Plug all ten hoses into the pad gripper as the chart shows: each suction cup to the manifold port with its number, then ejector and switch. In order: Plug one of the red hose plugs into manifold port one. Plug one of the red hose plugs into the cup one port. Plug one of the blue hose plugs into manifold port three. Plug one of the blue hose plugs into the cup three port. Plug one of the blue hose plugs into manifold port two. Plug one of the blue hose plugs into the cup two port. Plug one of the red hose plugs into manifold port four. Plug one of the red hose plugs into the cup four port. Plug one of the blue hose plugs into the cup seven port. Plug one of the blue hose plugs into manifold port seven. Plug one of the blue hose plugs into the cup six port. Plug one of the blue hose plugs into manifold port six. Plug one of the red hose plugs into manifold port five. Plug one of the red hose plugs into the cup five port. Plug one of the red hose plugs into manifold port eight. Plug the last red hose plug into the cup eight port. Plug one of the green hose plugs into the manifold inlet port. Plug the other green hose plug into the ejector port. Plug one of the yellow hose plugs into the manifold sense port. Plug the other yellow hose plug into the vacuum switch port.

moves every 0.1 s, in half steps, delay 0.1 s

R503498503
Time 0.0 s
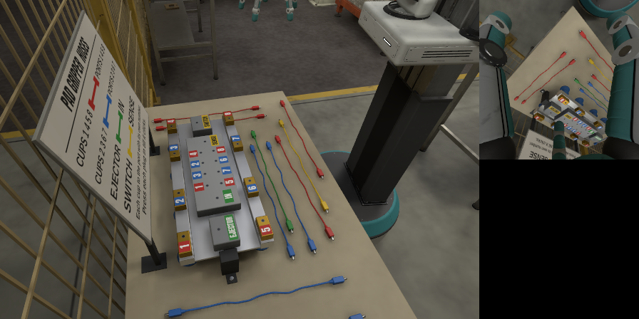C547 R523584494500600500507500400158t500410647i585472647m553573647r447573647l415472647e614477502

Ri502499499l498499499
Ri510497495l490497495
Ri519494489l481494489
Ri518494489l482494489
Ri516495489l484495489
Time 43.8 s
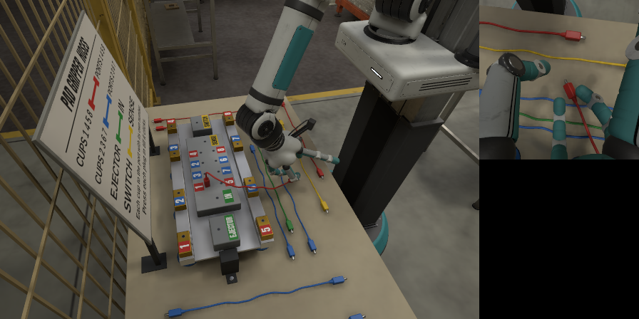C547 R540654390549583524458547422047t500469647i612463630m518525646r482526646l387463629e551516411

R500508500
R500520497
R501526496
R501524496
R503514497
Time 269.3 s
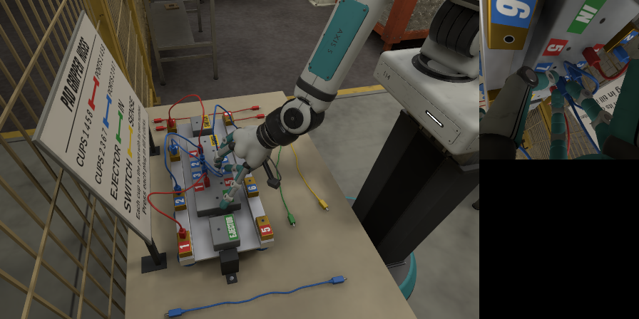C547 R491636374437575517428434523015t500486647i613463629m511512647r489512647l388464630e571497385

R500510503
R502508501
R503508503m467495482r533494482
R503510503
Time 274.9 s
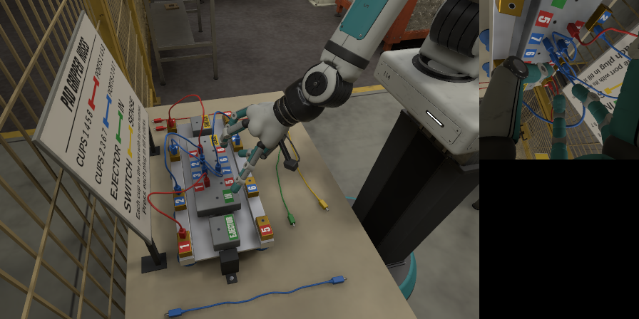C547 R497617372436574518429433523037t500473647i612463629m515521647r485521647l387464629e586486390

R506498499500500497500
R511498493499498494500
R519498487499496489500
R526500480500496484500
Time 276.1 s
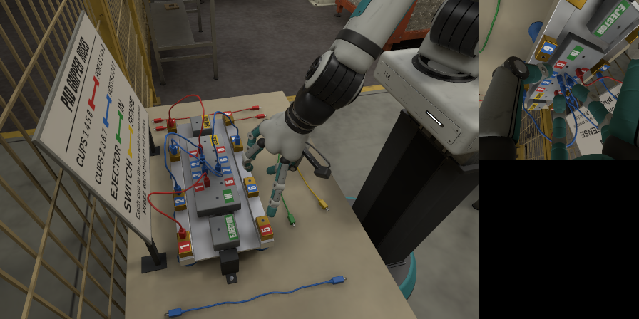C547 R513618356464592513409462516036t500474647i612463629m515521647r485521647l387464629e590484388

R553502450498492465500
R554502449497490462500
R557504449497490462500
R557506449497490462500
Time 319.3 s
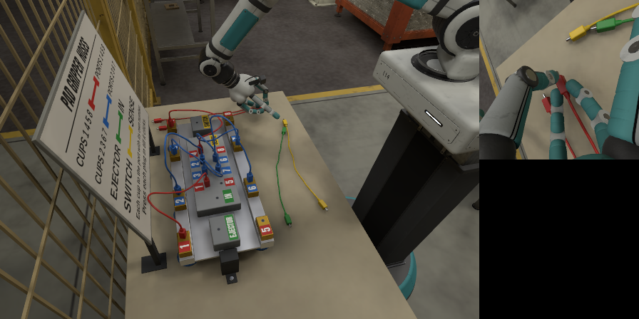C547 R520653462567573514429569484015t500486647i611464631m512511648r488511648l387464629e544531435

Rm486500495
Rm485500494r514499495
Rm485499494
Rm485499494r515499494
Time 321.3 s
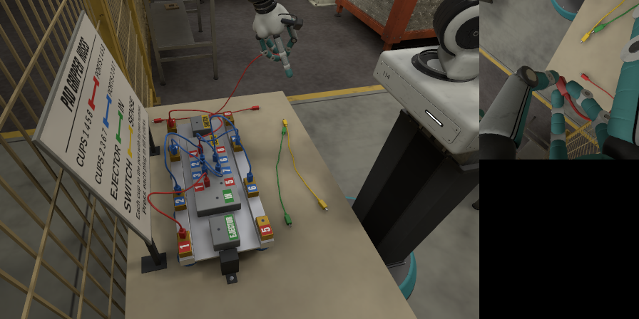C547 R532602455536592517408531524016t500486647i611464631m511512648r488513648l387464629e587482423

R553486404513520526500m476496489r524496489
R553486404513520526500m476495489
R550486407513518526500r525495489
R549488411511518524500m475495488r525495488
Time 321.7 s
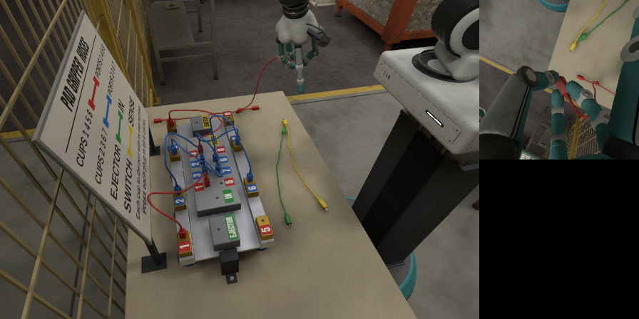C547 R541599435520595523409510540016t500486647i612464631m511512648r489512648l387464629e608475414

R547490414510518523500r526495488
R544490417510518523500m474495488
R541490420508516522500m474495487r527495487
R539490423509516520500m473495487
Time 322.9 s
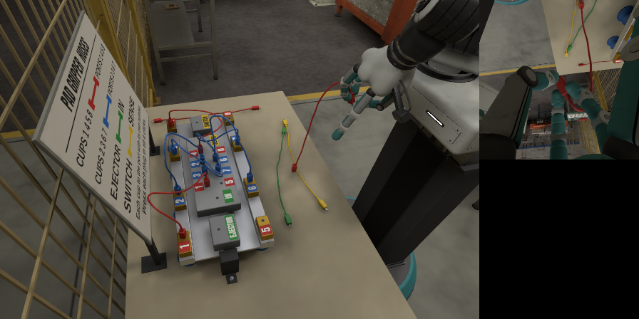C547 R565593384486587547437455564015t500486647i612464630m511512647r489512647l387464629e625474414

R428528478513520526500m470494484r531495484
R410534487513518526500i502499498
R403536486511516524500m469494484r531494484
R404538479508514522500m469494483r532494483
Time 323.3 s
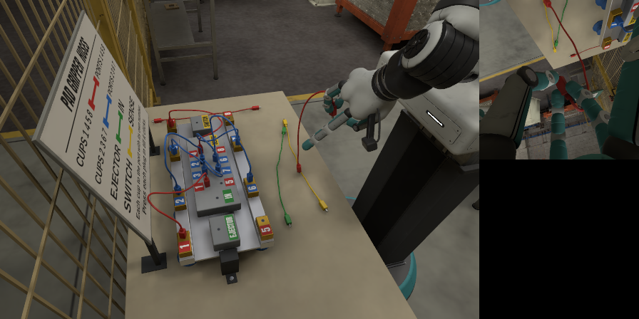C547 R551599378478579558457439566015t500486647i612464630m511512647r489512647l387464629e610476397

R410538465507510516500i500500499m468494483
R417540453506506512500
R422542444r533494483
R424546444m467494482r533494482
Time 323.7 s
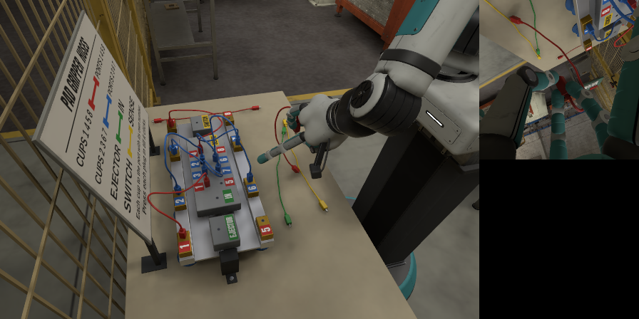C547 R531607371475572565471431566015t500486647i611464631m511512647r489512647l387464629e594486381

R425550449i502499498
R424556454i502499498r534494482
R423560461m466494481r534494481
R424564469i504499496
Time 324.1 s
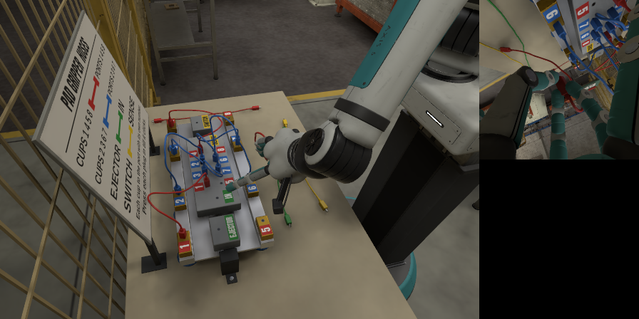C547 R515618360475571565471430566015t500486647i608465633m511512647r489512647l387464629e580499369

R427566482r535494481
R430560495m465494481
R438546509m465494480r536494480
R452528521
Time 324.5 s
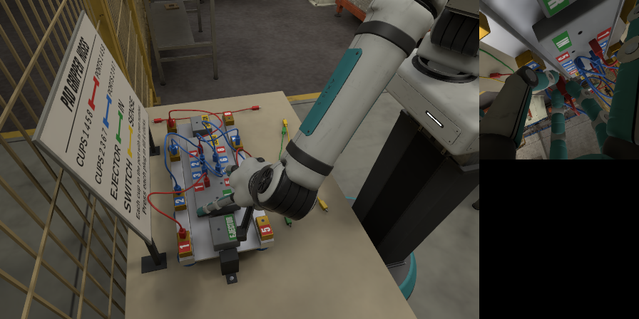C547 R499632355475571565471430565015t500486647i609465633m511512647r489512647l387464629e569514363

R469512526m464494480
R481504526
R489500520m464494479r537494479
R494498513m463494479
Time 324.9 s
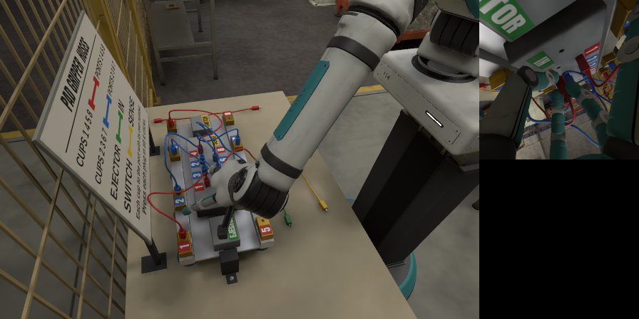C547 R491636360474572565471430566015t500486647i609465633m511512647r489512647l387464629e564519365

hold
hold
R502498504
Rm463493478r537494478
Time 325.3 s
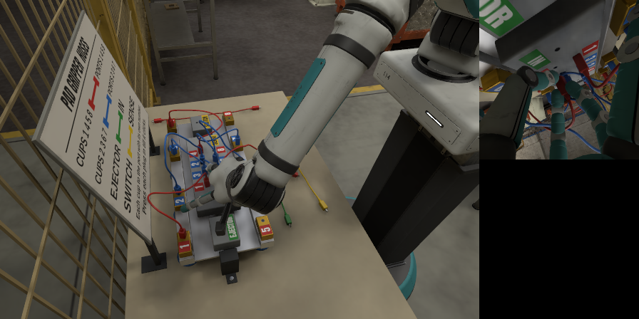C547 R491636361474572565471430566015t500486647i609465633m511512647r489511647l387464629e563519365

hold
Rr537493478
Rm462493478
hold
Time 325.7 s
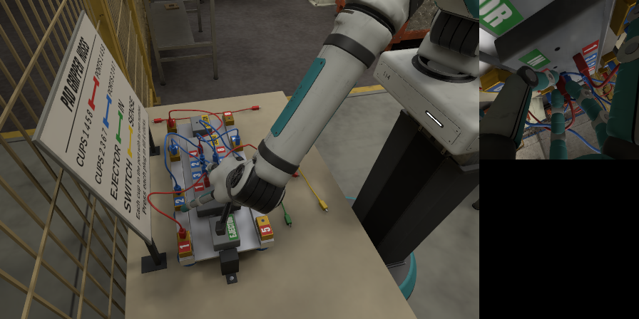C547 R491636361474572565471430566014t500486647i609465633m511511647r489511647l387464629e563519365

Rr538493478
R500500503502500501500
R499504504502500507500m462493478
R499508507504500508500
R502508507
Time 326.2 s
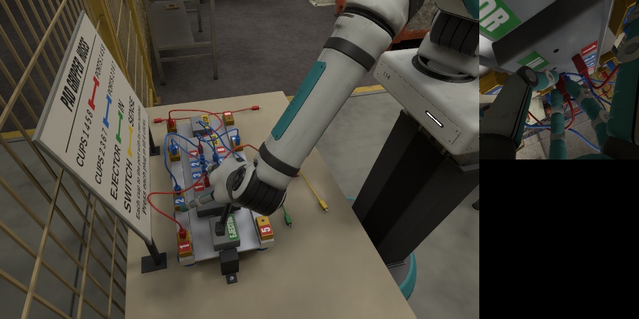C547 R490637362472570566473429565013t500486647i609465633m511510647r489510646l387464629e563519365

R502508504m462494478
R502508501
R502510501r538495478
R503510503
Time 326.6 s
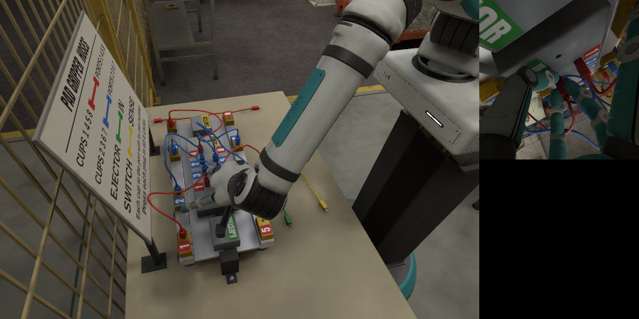C547 R490639362471569566474428564013t500486647i609465633m511510647r489510647l387464629e563521364

R503510505
hold
hold
R501510506m463494477
R499514507
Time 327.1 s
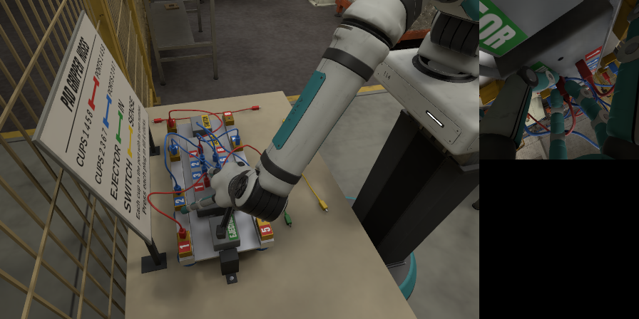C547 R490640362471569566474427564013t500486647i609465633m511510647r489510646l387464629e563522364

R501518508
R502522510
R501522508t500497501
R501520508498500499500t500495502
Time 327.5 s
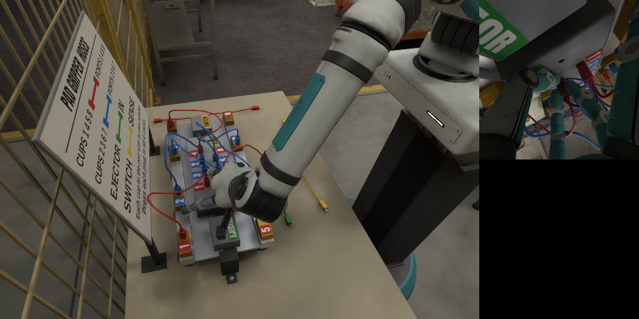C547 R490641362471569567474427564011t500489645i609465633m511511646r489510646l387464629e562522364

R502518507t500492504
R503516505t500490505m462493478
R502508504t500489505
R501500506t500488506m462492478
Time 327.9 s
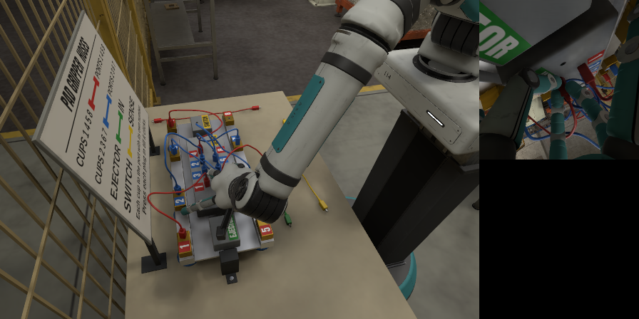C547 R490641362471569566474427564010t500491643i609465633m511511646r489511646l387464629e562523363

Rt500487506
R502502504t500487506
Rt500486506
hold
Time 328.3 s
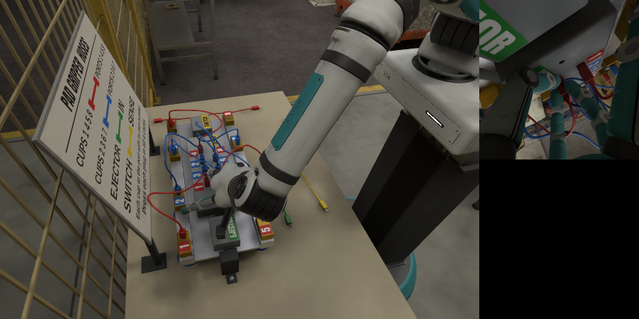C547 R490641362471569566474428564011t500489644i609465633m511510646r489509646l387464629e562522364

Rt500492505m477498490r523499491
R500502503t500496503m491500498r509501498l501500501
Rt500497502i503499497m495500499r505501499l502500502
R500502503m496500499r504501499
Ri504499496r504500499l502501502
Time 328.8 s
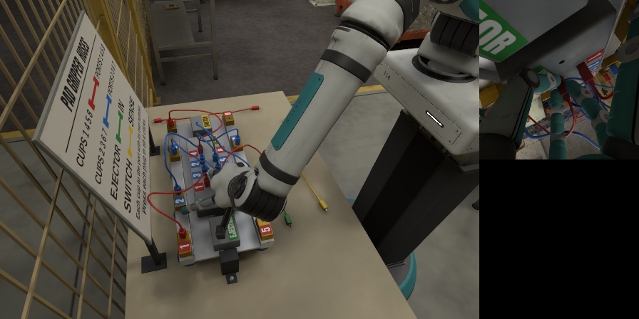C547 R490641362471569566474428564012t500490645i608465633m512511647r488511647l388464630e562522364

R500500503t500494502m497502499r503502499
Rt500490502i504499496m499505499r501505499l499500499
Rt500487502m501507499r499507499l498499498
Rt500487503i506498494m501507500r499507500
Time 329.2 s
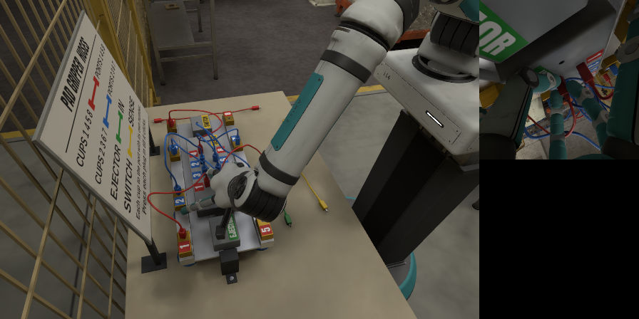C547 R490641362471569566474428564014t500489644i608465633m513512647r487512647l390464631e562522364

Rt500485504m501506500r500507500
Rt500485505r501505500l499500499
Rt500484506i504498496m500501500
Rt500483506
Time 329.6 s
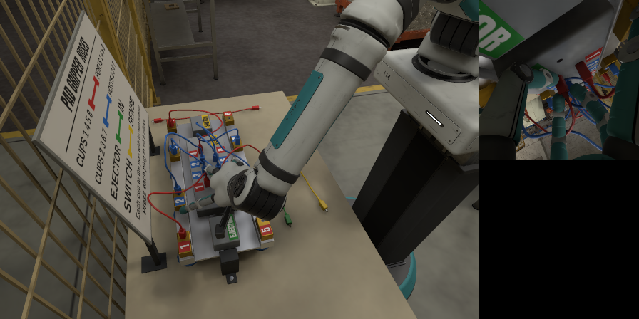C547 R490640362471569566474428564026t500485642i610465632m514519647r486519646l388464630e562522364

Rt500482507m500499500
Rt500478507m502501500r499501500
R503504500t500476507m502502500r498501500
R503500500t500474508
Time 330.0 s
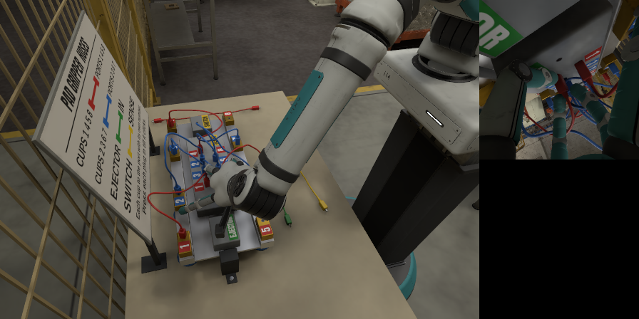C547 R490640362471569566474428564028t500483643i612463630m514519647r486521646l387464629e562522364

R503492500t500473508
R504484501t500474508
R505466497t500476506
R508450491
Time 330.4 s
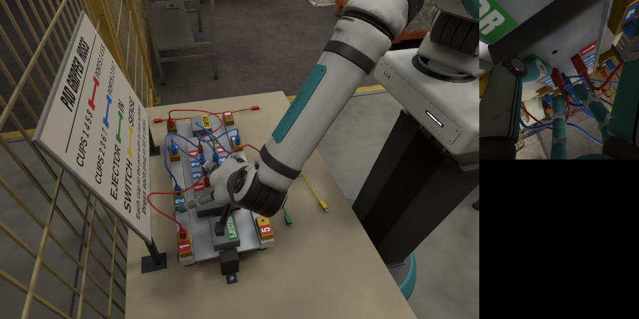C547 R490636362471569566474428564040t500469648i612463630m516521647r484521646l387464629e563520365

R510438485t500489502
R512432482t500510499
R511432480t500518497
R511438480t500518496
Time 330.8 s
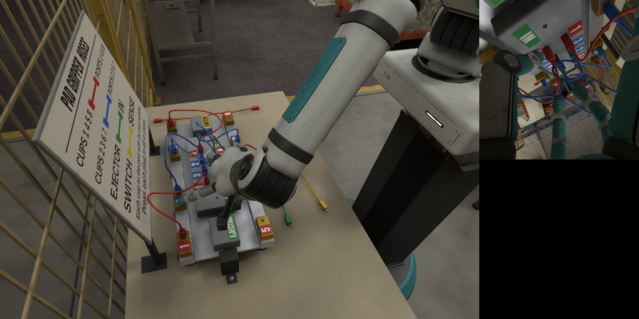C547 R492624358471569566474428564046t500460650i612463630m516521647r484521646l387464629e567513366

R507462488
R504486498
R500498503
R500498503
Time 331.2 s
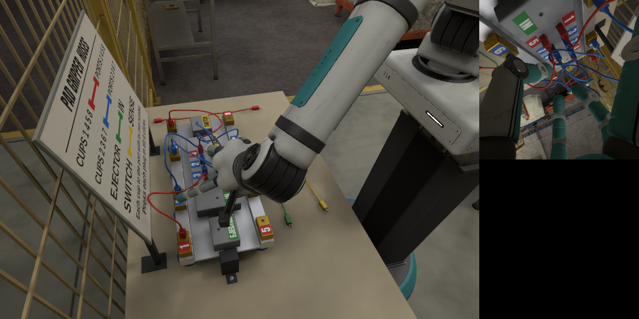C547 R493617355471569566474428564037t500473647i612463630m516521647r484521646l387464629e570509366

hold
hold
R506490505498498496500t500498500m501502500r499502501
R509480508496494492500
R516466515493490487500t500498500r499502500
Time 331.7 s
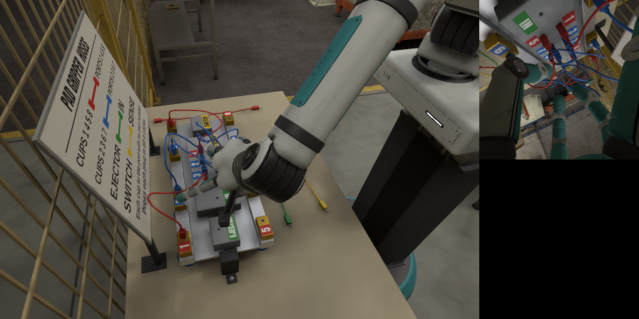C547 R493617356471570566473428564037t500473647i612463630m516521647r484521646l387464629e571509367

R524454522490486481500m501501500
R530444524486484476500
R533442526484480472500
R537450530484478472500
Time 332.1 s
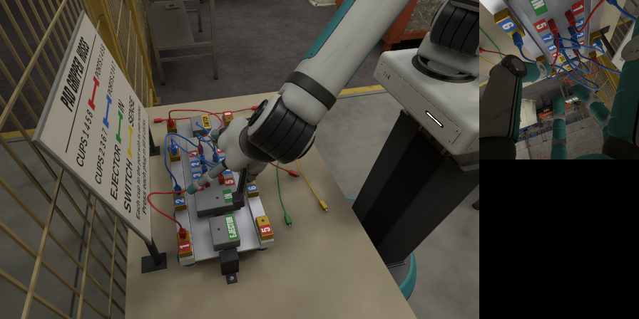C547 R497608359475578558457438566041t500471647i612463630m517523647r483523646l387464629e576498374

R542460534486478473500
R549474538486478473500
R554486541487478471500
R557494544486478473500
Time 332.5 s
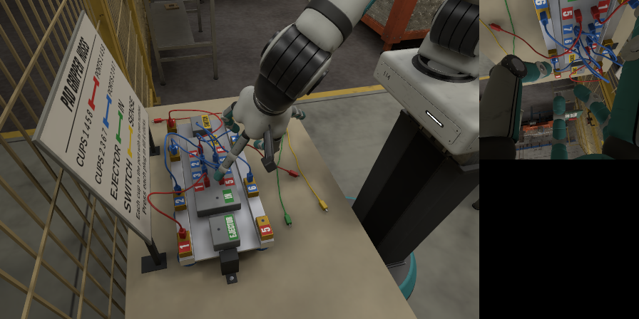C547 R507600365483588545436456562041t500471647i612463630m517523647r483523646l387464629e586487386

R557500544486476473500
R556512543486476473500
R551524539485478475500
R542538534485478475500
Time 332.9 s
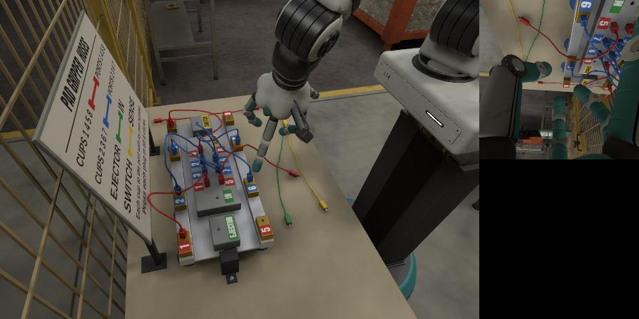C547 R519601373494594533419476553041t500471647i612463630m517523647r483523646l387464629e593481394

R536550532486478473500
R533562529483478473500
R534566528482478475500
R536570529479478475500
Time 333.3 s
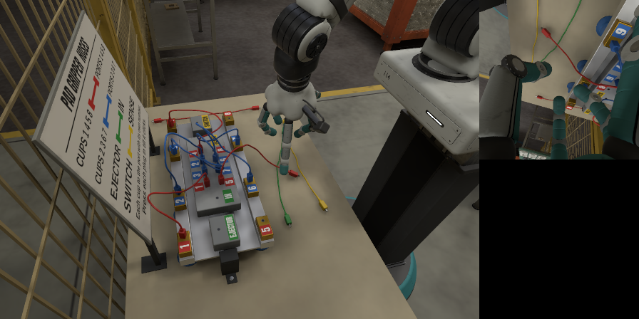C547 R527612379508597522408498540041t500471647i612463630m517523647r483523646l387464629e590482397

R536572529478478477500
R537576530476480478500
R539578532475480480500
R540584533477482481500
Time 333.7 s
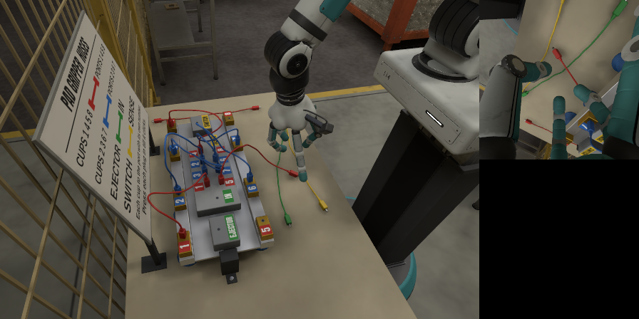C547 R535628384522597508405520524041t500471647i612463630m517523647r483523646l387464629e581486399

R539586532477486484500
R534582528483492486500
R526572521490496490500
R516552513495498493500
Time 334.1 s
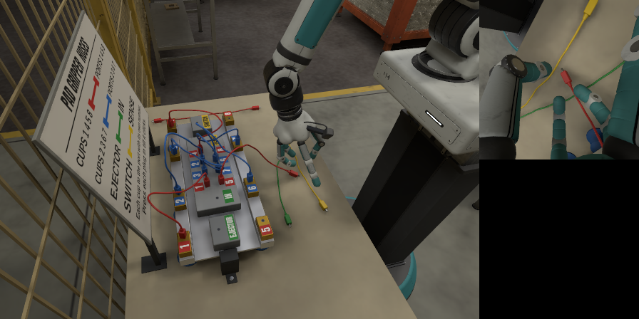C547 R544646389534594496407534510041t500471647i612463630m517523647r483523646l387464629e567496401

R508534506
R505516504
hold
hold
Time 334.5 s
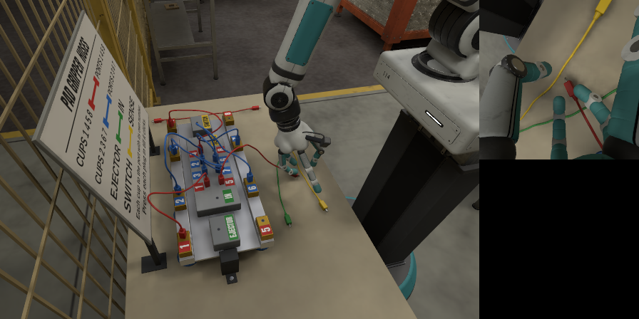C547 R546654391537593494408538508041t500471647i612463630m517523647r483523646l387464629e560502402

hold
hold
hold
R500498503
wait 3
R499510502500498500500
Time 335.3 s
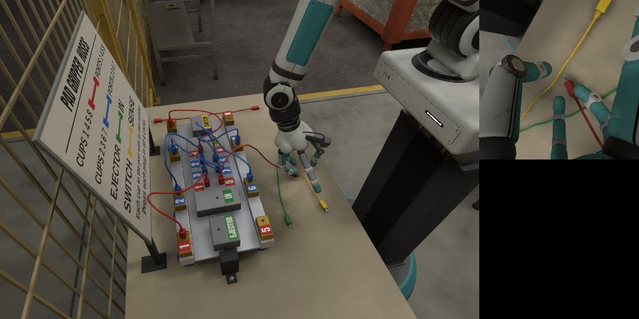C547 R546654391537593494408537508041t500471647i612463630m517523647r483523646l387464629e560502402

R494522501498496499500
R493526502
R493522502500500500500
R496514502
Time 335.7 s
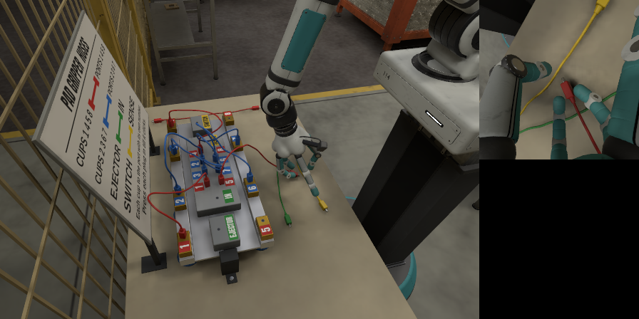C547 R544659391538592494408538506041t500471647i612463630m517523647r483523646l387464629e557505401

R497508503t500502500i501500499m499499500r500499500
R496504502t500505500m497496500r502496500
R496502502t500505500
R496502502t500505500m497496500r503497500
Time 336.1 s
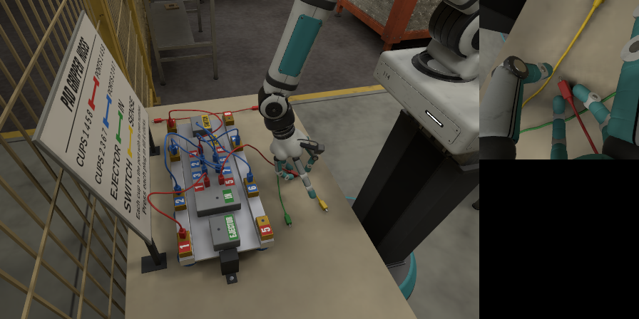C547 R543661391538592494408538507036t500474647i611464631m516521647r484521646l387464629e555507401

R496502502t500505500m497496500r503497500
Rt500505500m497496500r503497500
Rt500505500m497496500r503496500
Rt500505500m499500500r500501500
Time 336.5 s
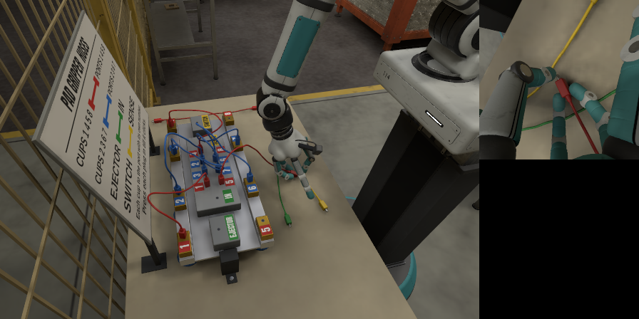C547 R542661391538592494408538507026t500481647i611464631m513517647r486518647l387464629e555508401

Rt500505500
Rt500505500
Rt500505500
Rt500506500
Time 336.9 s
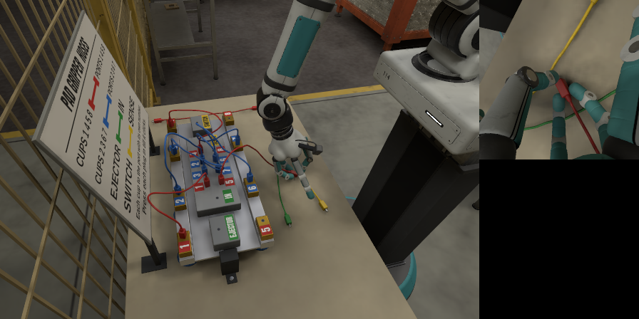C547 R542661391538592494408538507023t500487647i611464631m513517647r486519647l387464629e555508401

Rt500506500
Rt500506500
Rt500502499m498498499r501499500
Rt500504496i501500499m496495497r504496498l502500502
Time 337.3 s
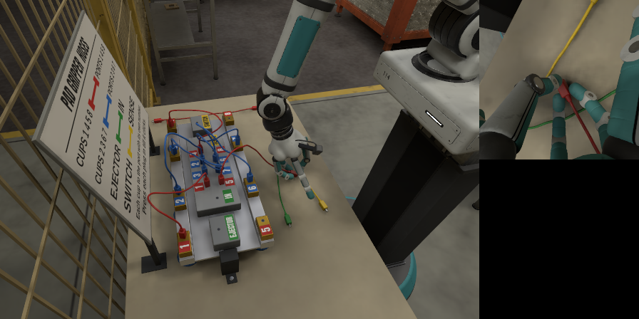C547 R542661391538592494408538507019t500493647i611464631m513518647r486519647l387464629e555508401

Rt500505495i499500500m495493496r505494497l505501504
Rt500501498i501500499m495495498r505494498l503501503
Rt500493502i503499497m496497500r505495500l500500499
Rt500489504i504499496m497499501l497499497
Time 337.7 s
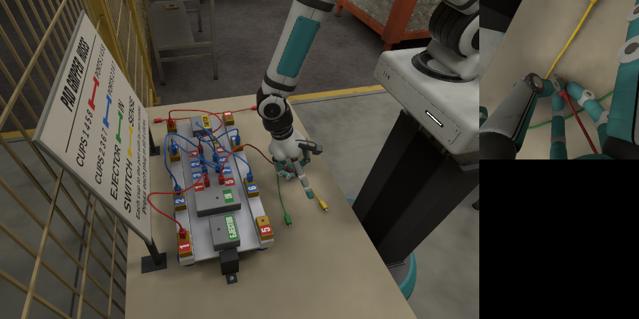C547 R542661391538592494408538507011t500497643i608465633m512512646r487515646l390464632e555508401

R502496501t500491503m496499501r505497500l497499497
R502492501t500495501i503499498r506497499
R500488503i502499498m494499499r507497499
R502478504i504499496m493499498r507497498
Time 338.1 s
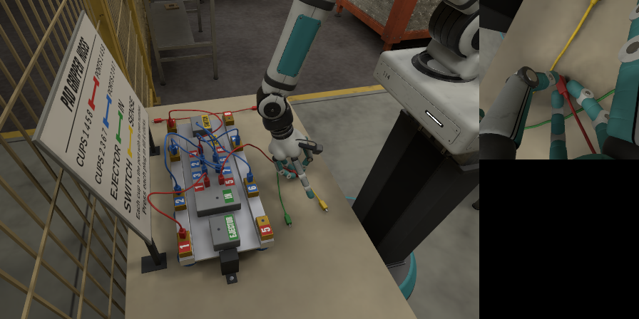C547 R542660391538593494408538507017t500486647i610465632m513512648r487513648l387463629e555508401

R503464503i503499497r508497497
R502452501m492499497
R502452501m491499497r509497496
R502468501m490499496r510497496
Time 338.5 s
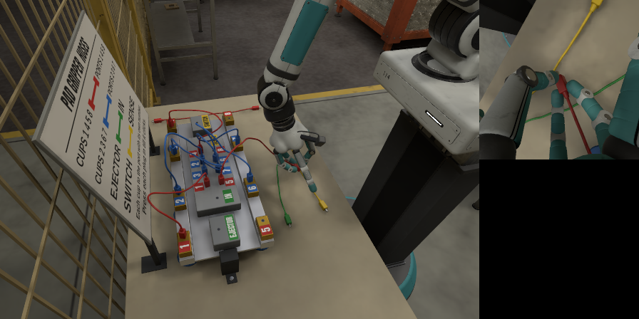C547 R542653391537593494408538507016t500486646i613464629m512512648r488513648l387463629e559503402

hold
Rm489499496r511497495
hold
Rm488499496r512496495
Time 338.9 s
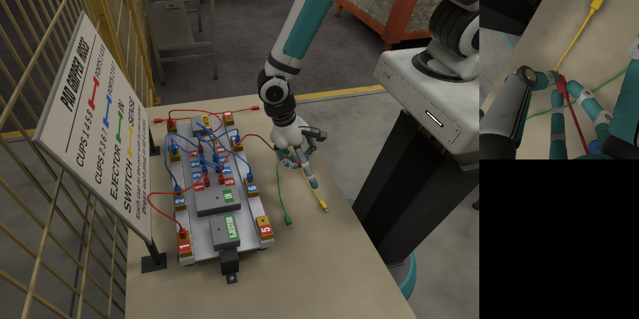C547 R542650391538593494408538507016t500486646i613464629m512512647r488512648l387463629e562500402

Rm487499496r513497495
R502496501
R498486496502502504500m486499495r514496494
R496472486504504511500m485499495
R493452477506508518500r515496494
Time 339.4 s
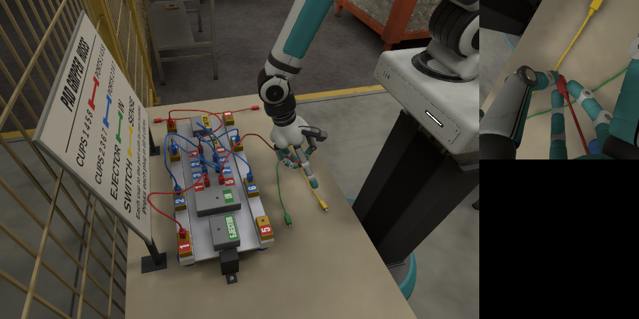C547 R542649391537593495407537508016t500486646i613464629m512512647r488512648l387463629e563499402

R490436468510512523500m484499494
R487424461513514529500r516496493
R486420457513516531500m483499494
R484418456512516530500r517496492
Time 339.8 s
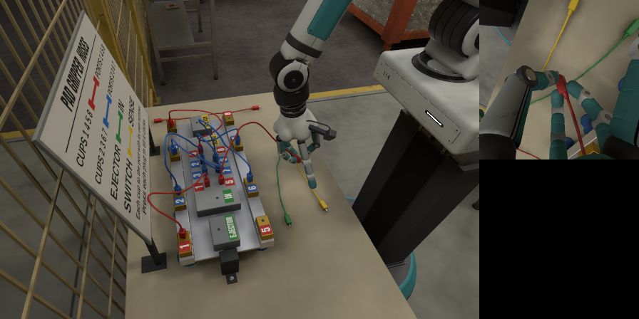C547 R539637384521598499404520517016t500486646i613464629m512512647r488512648l387463629e577488399

R484422456513516529500m482499494r518496492
R483428455513514529500m481499494
R481438451511514527500r518496492
R479448444511514527500m480499493r519496492
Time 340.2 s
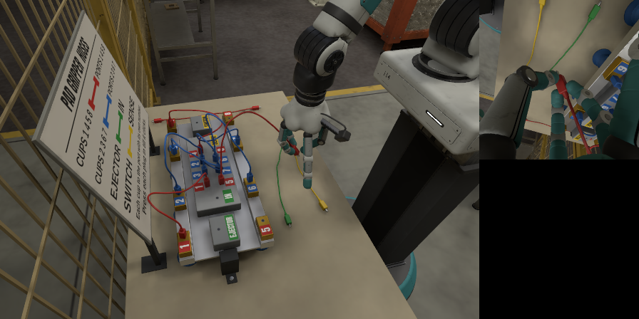C547 R535621374499600508404497529015t500486646i613464629m512512647r489512647l387463629e594480398

R477458440511514527500
R475468433511514527500m479498491r520496491
R471480430510514529500
R471496428510514529500m478498491r521496491
